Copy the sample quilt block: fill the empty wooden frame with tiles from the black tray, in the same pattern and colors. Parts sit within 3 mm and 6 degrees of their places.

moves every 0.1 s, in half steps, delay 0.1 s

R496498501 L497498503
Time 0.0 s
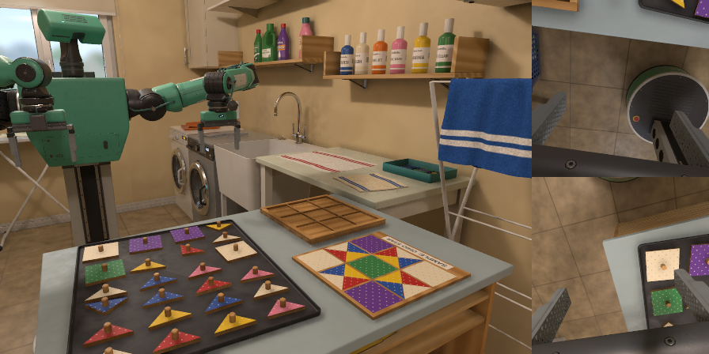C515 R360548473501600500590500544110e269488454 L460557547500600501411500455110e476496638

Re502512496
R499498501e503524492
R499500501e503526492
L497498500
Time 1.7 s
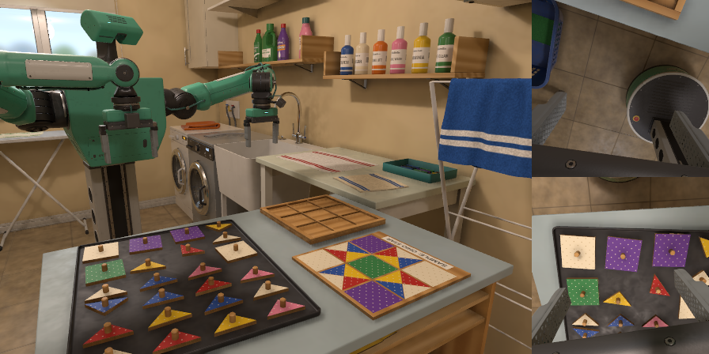C515 R416548485501600500579499562110e324492447 L499557578500600501422501438110e495496667

B530564564
B529564563
B529562561
B527558558
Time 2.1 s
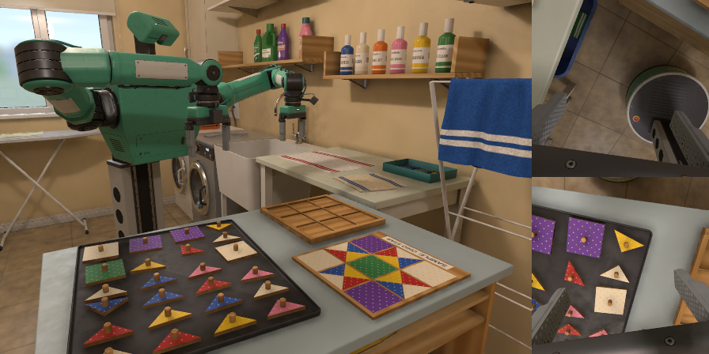C515 R464549506500600500566500575110e380492452 L528557613499600501434500425110e507496699

B525554553
B523548547
B520540540
B516531532
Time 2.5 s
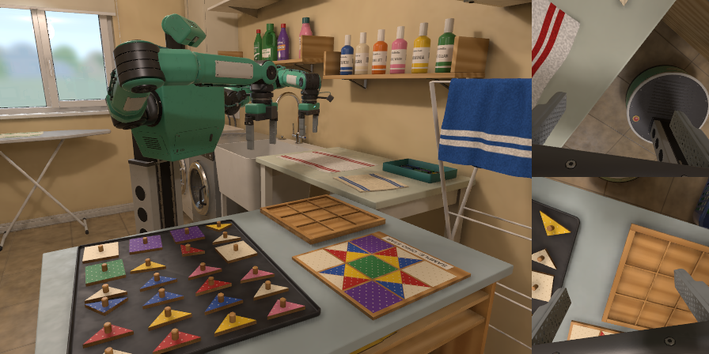C515 R499548529500600500554500584110e425491464 L546557644499600500446500416110e513496728

B511522522
B506512512
hold
hold
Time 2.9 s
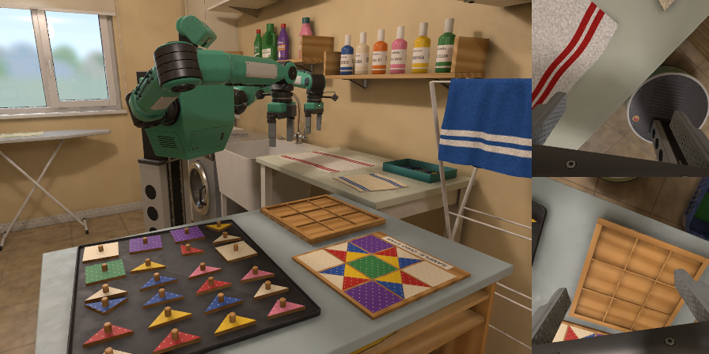C515 R511548539500600500550500587110e445492471 L552557657499600500451500413110e515495741

hold
hold
hold
hold
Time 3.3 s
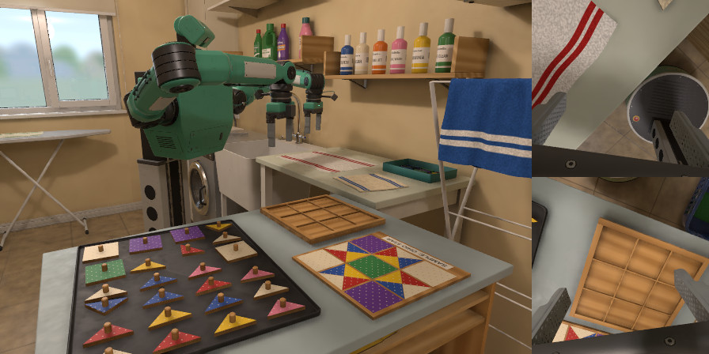C515 R510548539500600500550500587110e446492471 L552557656500600501451500413110e514496741

hold
hold
hold
hold
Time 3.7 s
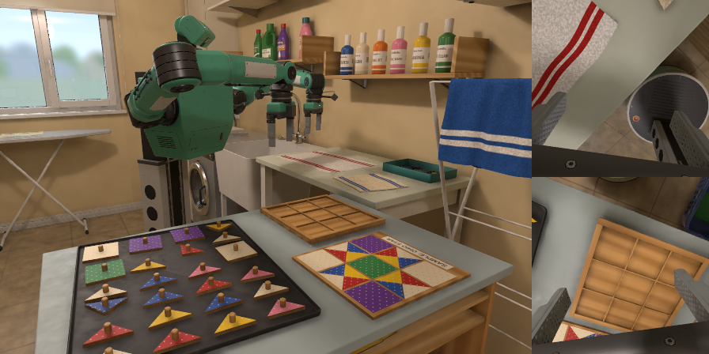C515 R510548539500600500550500587110e446492471 L552557656500600501451500413110e514496741

R485504492500504500460
R468510483500506500460
R447516467500512500460
R432522456500516500460
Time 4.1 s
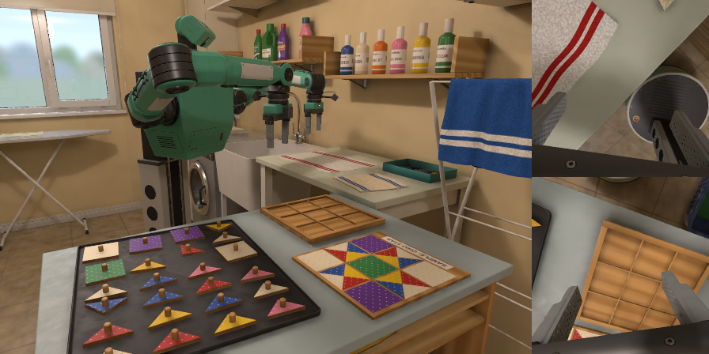C515 R507550537500600500552500585074e443492470 L552557656499600501451500413110e515496741

R417532446500520500473
R404538441501522501500e399526456
R399542437501524501500e386528459
R399544437500524500500e383534468
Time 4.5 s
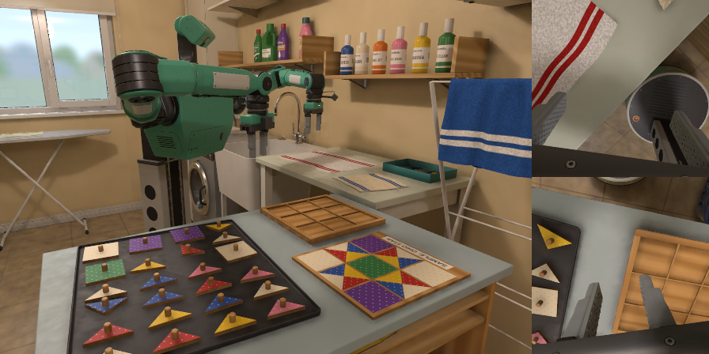C515 R489557525500600500564499577040e426497461 L552557656500600501451500413110e514496741

R400548436499524501500e376542471
R400548436499524501500e369548480
R400550439500524500500e363552491
R400554439500524500500e362548505
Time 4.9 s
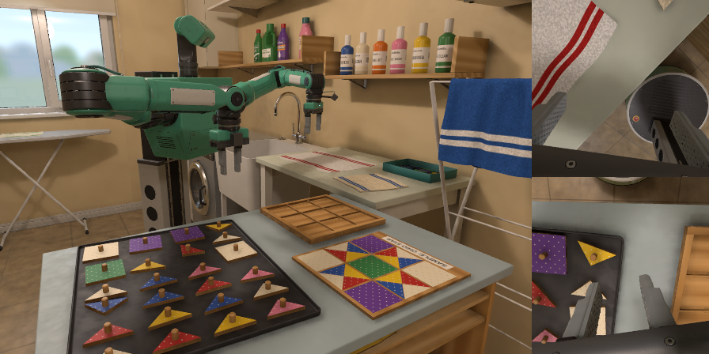C515 R469567511500600500577500564040e399505455 L552557656499600501451500413110e514496741

R400556439499524501500
R403556439499522501500
R411554445501520501500
R423550453500518500500
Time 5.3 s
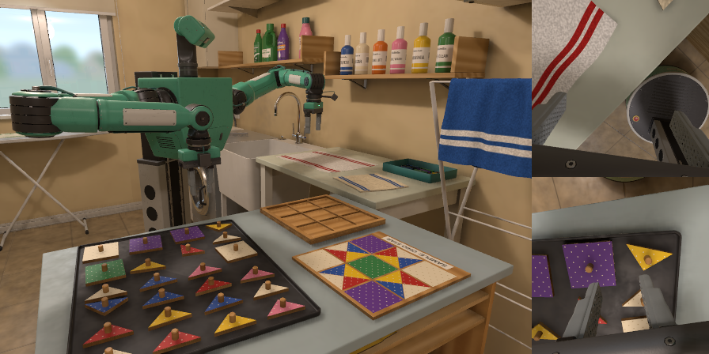C515 R449579498500600500586500550040e369516457 L552557656500600501451500413110e514496741

R444544464499514501500
R462538478499510501500
R482526489
R495514497
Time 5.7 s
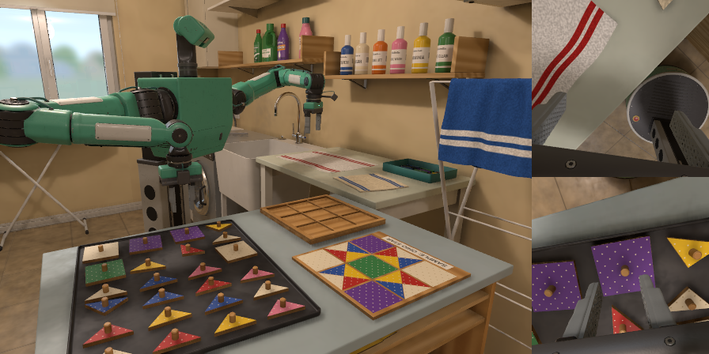C515 R439589491500600500591500542040e351522464 L552557656500600501451500413110e515496741

hold
R499500501
hold
hold
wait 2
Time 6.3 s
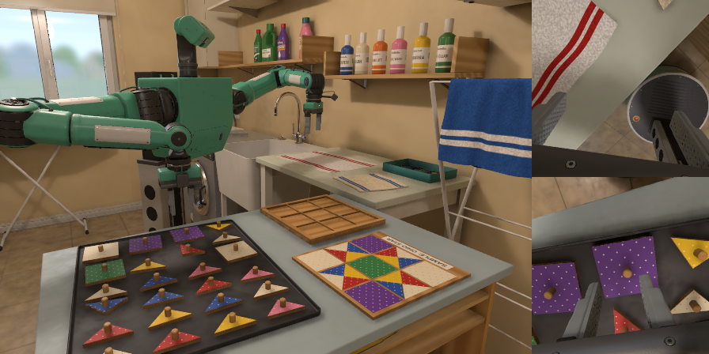C515 R438590491500600500591500542040e350523465 L552557656500600501451500413110e515496741

R496498501
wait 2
R499498501
hold
R500502500
R506516498
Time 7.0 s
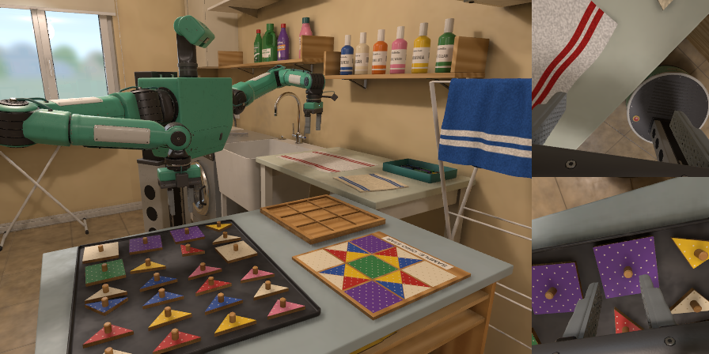C515 R438590491500600500591500542040e350523465 L552557656500600501451500413110e515496741

R510534496
R513542494
R513542494
R507538496
